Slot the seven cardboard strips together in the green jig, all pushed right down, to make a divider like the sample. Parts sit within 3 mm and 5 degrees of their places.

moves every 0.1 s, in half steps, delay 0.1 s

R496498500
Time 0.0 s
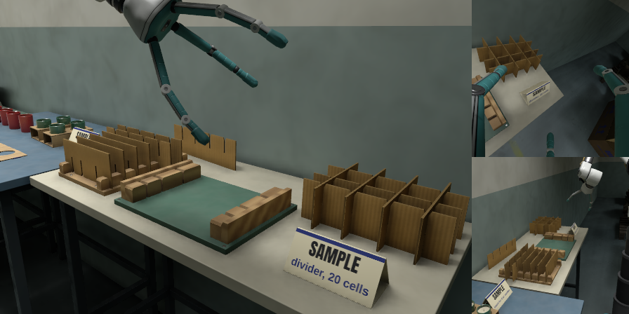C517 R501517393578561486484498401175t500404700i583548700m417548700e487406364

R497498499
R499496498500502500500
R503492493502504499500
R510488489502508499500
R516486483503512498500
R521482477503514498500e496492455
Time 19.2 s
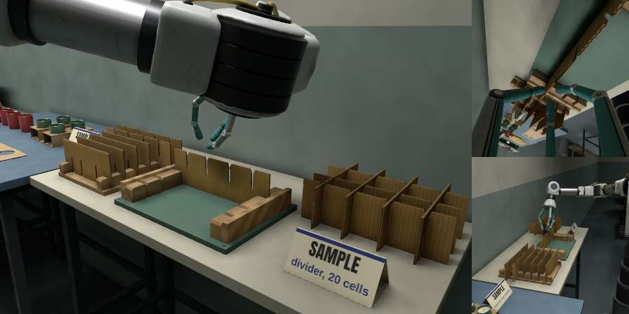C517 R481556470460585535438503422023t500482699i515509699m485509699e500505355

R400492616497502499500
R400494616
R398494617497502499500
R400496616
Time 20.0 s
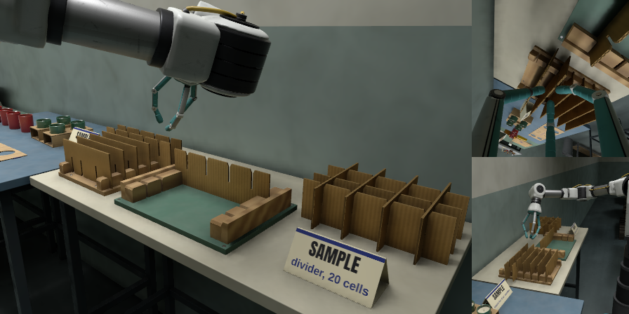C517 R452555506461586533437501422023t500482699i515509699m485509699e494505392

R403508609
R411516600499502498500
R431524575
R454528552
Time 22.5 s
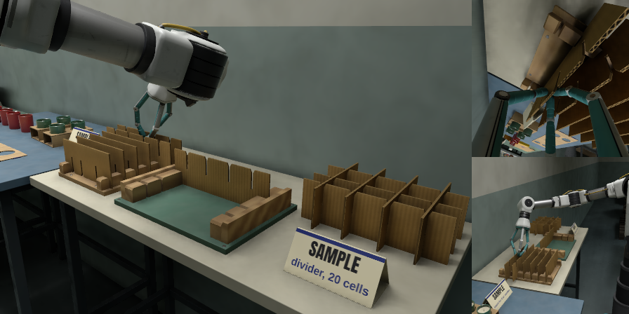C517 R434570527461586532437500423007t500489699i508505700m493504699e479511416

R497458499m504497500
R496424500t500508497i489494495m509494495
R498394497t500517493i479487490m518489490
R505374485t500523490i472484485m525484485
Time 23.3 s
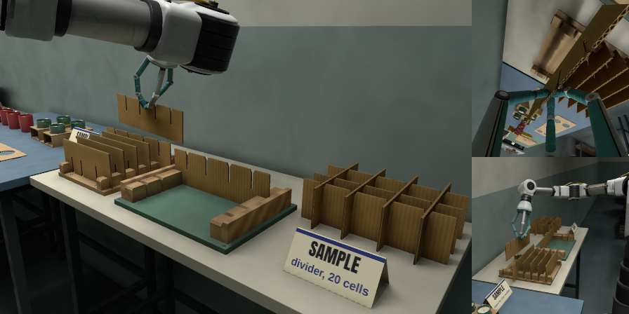C517 R437546522461586533436500423000t500491698i505503698m497503698e484500414

R570478370502498503500
R572490366500498504500
R571494364500498504500
R571496364
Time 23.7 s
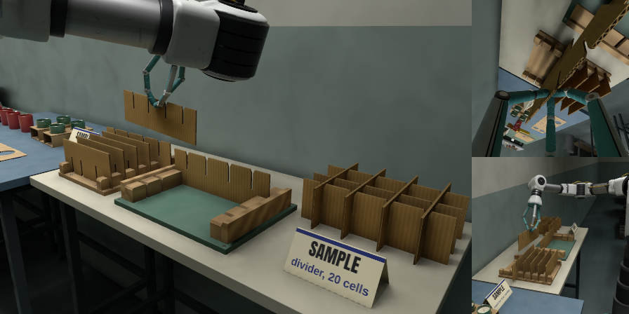C517 R448542502459585534437500423000t500491698i505503698m497503698e494500396

R573496363501500502500
R572496366501500502500
R574496365502500503500
R572496366
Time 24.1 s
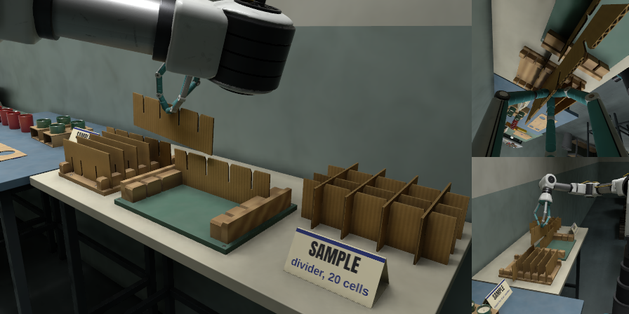C517 R459542482458584535436500423000t500491698i505503698m497503698e500501373

R571496364
R572500366501498502500
R570510370e487482360
R558538392501498502500
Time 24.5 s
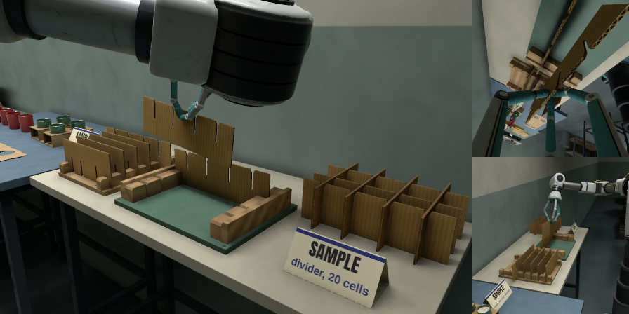C517 R469542464457583536436500423000t500491698i505503698m497503698e501501351

R543564417499500503500
R523576450
R511566477
R504544491
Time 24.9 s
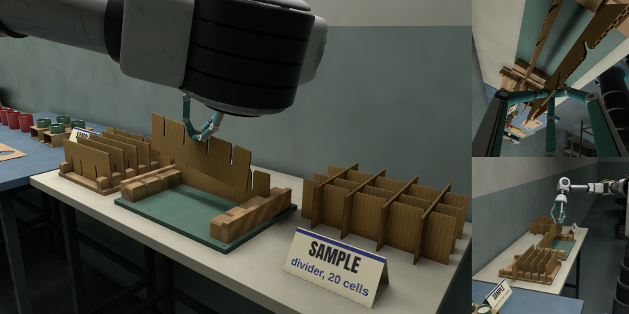C517 R478549449456582536437500423000t500491698i505503698m497503698e498500336

R498522497
hold
hold
hold
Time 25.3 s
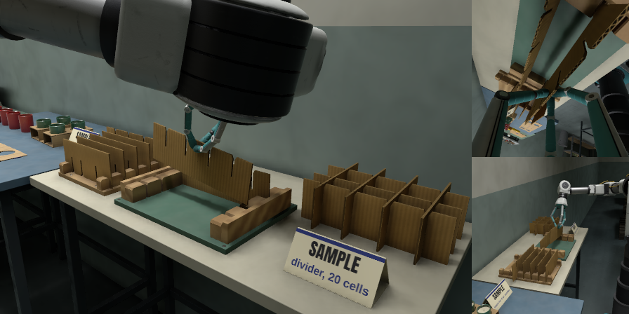C517 R478555448456582536437500423000t500491698i505503698m497503698e498502334

hold
R495504503498500497500
R495510503495498496500
R491514505494498494500
R491516505491498494500
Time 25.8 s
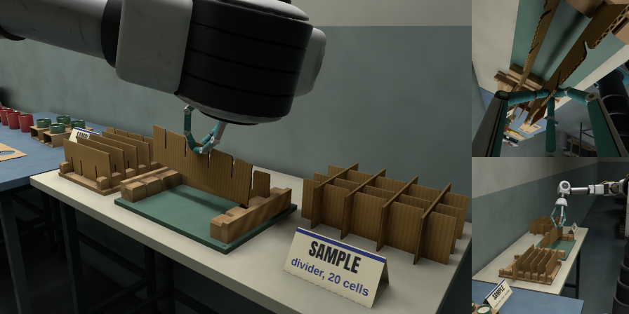C517 R478556448457583534437499422000t500491698i505503698m497503698e498502335

R493520504
R497522502
R500520500
R501516497498500497500
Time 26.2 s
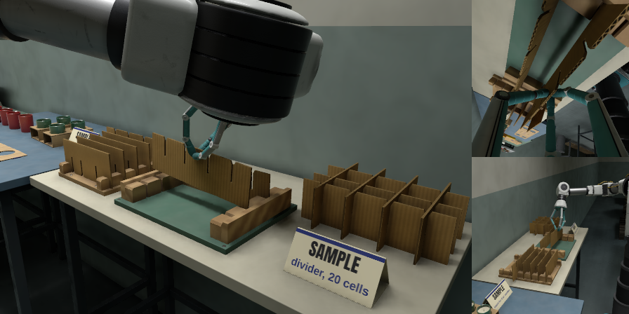C517 R478559448458585531437498422000t500491698i505503698m497503698e498503337

R499512498
R496512500497500495500
R494516501496500493500
R492522502496500493500
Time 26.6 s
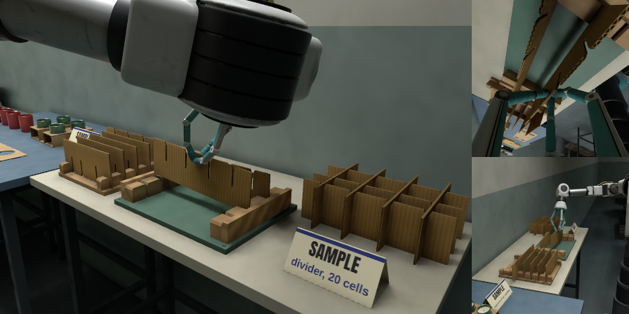C517 R478562448460586530437498422000t500491698i505503698m497503698e498503337

R493528504494500494500
R491534505495500496500
R493534504
R492532502498500497500
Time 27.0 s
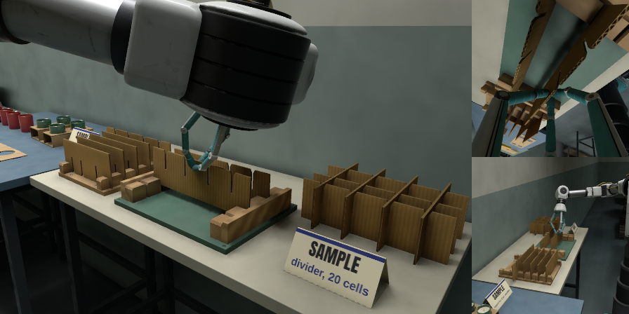C517 R477567449462588528437498422000t500491698i505503698m497503698e498504339

R494522501
hold
hold
hold
